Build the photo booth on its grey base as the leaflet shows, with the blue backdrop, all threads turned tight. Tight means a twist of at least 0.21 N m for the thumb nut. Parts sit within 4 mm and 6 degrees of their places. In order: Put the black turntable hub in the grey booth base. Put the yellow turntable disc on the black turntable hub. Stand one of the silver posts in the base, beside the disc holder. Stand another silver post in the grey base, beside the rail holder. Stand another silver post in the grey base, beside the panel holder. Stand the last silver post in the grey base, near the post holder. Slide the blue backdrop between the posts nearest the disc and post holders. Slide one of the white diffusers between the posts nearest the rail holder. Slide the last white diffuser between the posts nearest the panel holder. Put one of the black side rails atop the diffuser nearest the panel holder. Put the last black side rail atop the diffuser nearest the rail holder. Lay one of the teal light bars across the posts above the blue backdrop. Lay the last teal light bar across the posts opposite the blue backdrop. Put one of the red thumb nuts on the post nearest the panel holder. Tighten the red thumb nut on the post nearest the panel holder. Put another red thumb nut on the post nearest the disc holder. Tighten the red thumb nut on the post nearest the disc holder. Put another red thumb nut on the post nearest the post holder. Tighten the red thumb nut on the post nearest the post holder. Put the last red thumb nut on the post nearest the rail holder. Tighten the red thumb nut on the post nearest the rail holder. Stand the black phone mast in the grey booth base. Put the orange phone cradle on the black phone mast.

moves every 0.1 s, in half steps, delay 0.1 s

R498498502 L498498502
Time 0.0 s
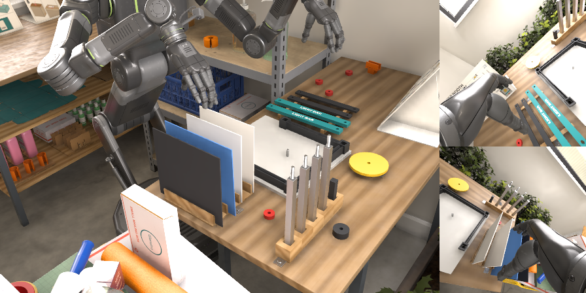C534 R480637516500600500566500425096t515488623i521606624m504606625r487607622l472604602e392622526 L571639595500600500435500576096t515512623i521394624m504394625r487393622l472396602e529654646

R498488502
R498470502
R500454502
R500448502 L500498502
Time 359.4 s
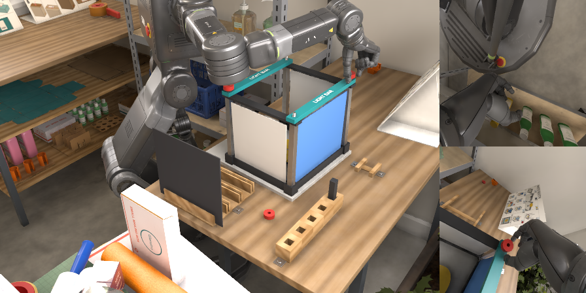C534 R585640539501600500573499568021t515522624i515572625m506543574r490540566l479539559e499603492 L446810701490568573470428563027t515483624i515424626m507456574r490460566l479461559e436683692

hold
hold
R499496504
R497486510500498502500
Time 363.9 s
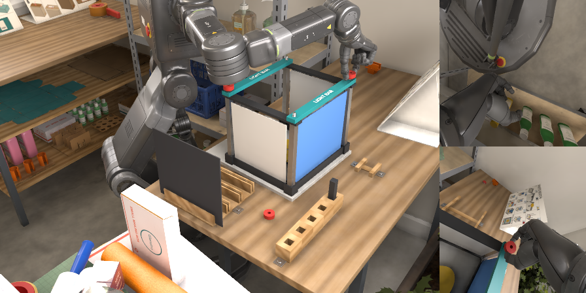C534 R584639541499600500575501566012t515527624i516565625m506543565r491540558l479540552e499603492 L446810701490568573471428563027t515483624i515424626m507456574r490460566l479461559e436683692

R501498504500584500500m500501499r499501499l500501499
R501498504500600498500
R501498504500602498500
R501498504500604500500t504512497m500501499r500502499
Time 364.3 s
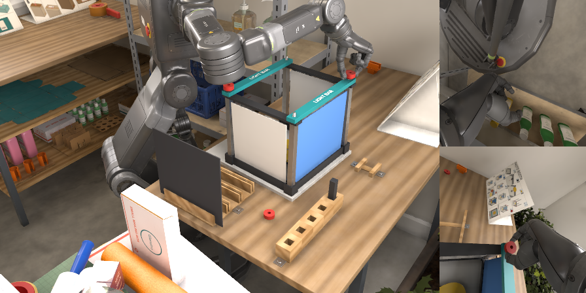C534 R583639541499600500597501524013t514527624i516565625m506544563r490541557l478541551e497602491 L446810701490568573470428563027t515483624i515424626m507456574r490460566l479461559e436683692

R504498503498600500500
R504498503498578500500
R502498502498554500500
R500498502498538502500
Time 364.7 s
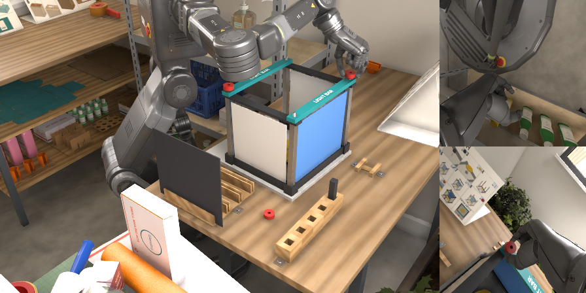C534 R584639541501600500592500461013t515527624i516565625m506545562r490543556l478541551e507602494 L446810701490568573471428563027t515483624i515424626m507456574r490460566l479461559e436683692

R499498504498534502500
R501498504500534500500
R501498504500536500500t502509498i500492498
R501498504500546500500t501503499i500497499
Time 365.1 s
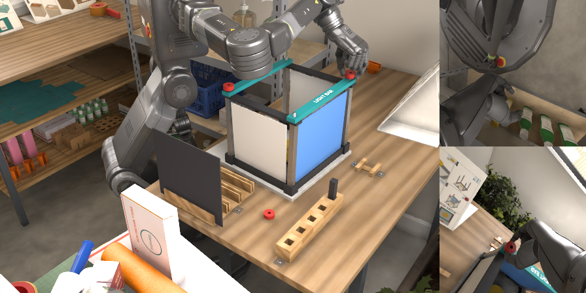C534 R584639541501600500579499439013t515527624i516565625m506545562r490543556l478541551e513602497 L446810701490568573470428563027t515483624i515424626m507456574r490460566l479461559e436683692

R502498502500552502500t500499500i500501500e549498525
R502498502498530502500t500499500i501501500
R502498502498500500500t500498500i500502500
R500500502500480500500
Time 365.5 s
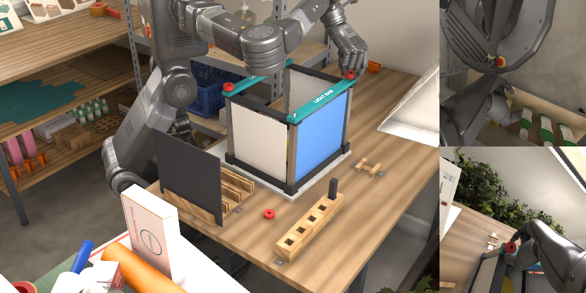C534 R584639541500600500559500419015t515525624i516567625m506545562r490543556l478541551e521602501 L446810701490568573471428563027t515483624i515424626m507456574r490460566l479461559e436683691

R500498502500476500500i500501500
R500498502500476502500i500501500m500499502r500499502l500499501
R501498504500472500500
R503500504500442500500t501499500m500499502l500500501
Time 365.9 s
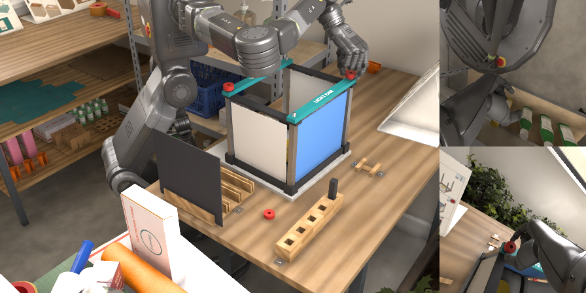C534 R583639541500600500570499428017t514524624i516568625m506545563r490543556l478541551e517602499 L446810701490568573470428563027t515483624i515424626m507456574r490460566l479461559e436683691

R502500502500408500500i500501500m500500504r500500502l500500502
R500498500500390500500m500500504l501499503e406500463
R498496500502388500500i499502500m500500506r500500503l500499503
R502496502502392500500t500499500m500500505r500501503l500500503
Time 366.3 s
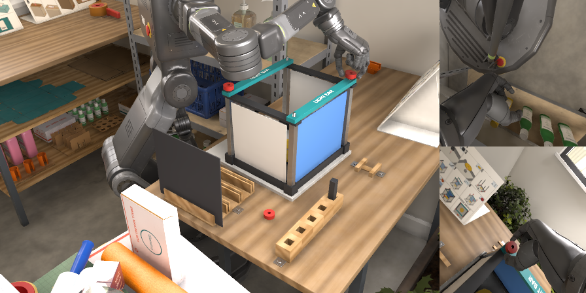C534 R584640541499600500596501474018t515523624i516570625m506544567r490542559l478540553e504602493 L446810701490568573470428563027t515483624i515424626m507456574r490460566l479461559e436683692

R504498503502396500500m500500504r500498505l500500503
R504498503502398498500e491506495
R504498503502398498500m500500502r500498503
R504496503502396498500l501500501
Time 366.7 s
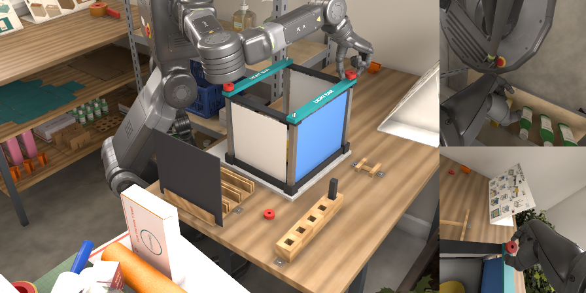C534 R583640541499600499590502543020t515523624i515571625m506544572r490541564l478540557e497602491 L446810701490568573471428563027t515483624i515424626m507456574r490460566l479461559e436683692

R502500502500390500500t500500501r500500501l501500501
R501500504500386500500m500500501l500500501
R501498504500384500500l500500501
R501498504500388500500t500504500i500497500l500499501
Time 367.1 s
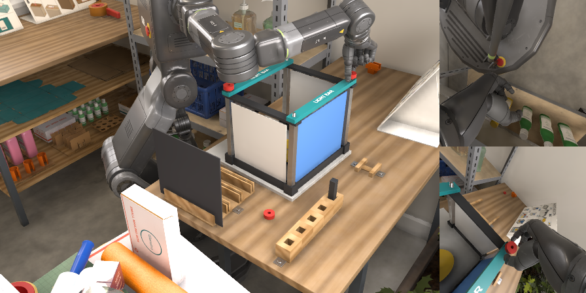C534 R584639541499600500538501592020t515522624i515571625m506544574r490540566l479540558e506602494 L446810701490568573471428563027t515483624i515424626m507456574r490460566l479461559e436683692

R501498504500402502500t500505500
R501500504500436502500i500496501
R500500502498494502500t500501499i500499500
R500500500498550500500t500505499i500496499m500500499
